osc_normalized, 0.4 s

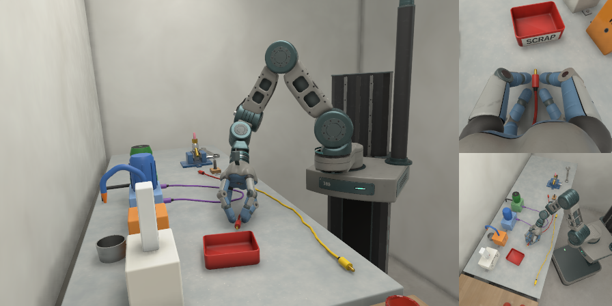R 533 -137 28, 59 33 -74, -11 -87 -48, 29, tips 0 -24 157, 24 0 157, 0 24 158, -24 0 157. Base. Camera 1236 365 391, -79 -58 -21, -58 81 -6

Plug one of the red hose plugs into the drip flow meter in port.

[-0.001, -0.002, -0.032, 0.001, -0.004, 0.003, 0.83, 0.000, 0.039, 0.001, -0.035, 0.000, 0.000, 0.000, -0.038, 0.000, 0.035, 0.000, 0.001, 0.000, 0.000, 0.000]
